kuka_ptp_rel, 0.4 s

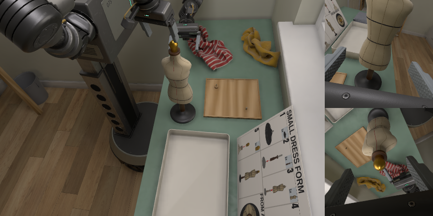R joints 145 39 -102 127 -66 43 108, 382 -185 1277, 7 21 -97, -98 17 -4, 88. L joints 54 47 -83 135 -11 -12 -119, 376 12 1053, 16 -96 -23, -99 -16 0, 105. Torso joints 790. Camera 657 -746 1745, -31 51 -80, 93 33 -14

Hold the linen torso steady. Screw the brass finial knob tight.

R: PTP_REL {A1 1.26, A2 12.11, A3 1.69, A4 4.25, A5 1.75, A6 -0.55, A7 -1.95}
R: GRIP(103.1)
L: PTP_REL {A1 -0.13, A2 0.78, A3 0.14, A4 0.26, A5 0.09, A6 0.58, A7 -0.06}
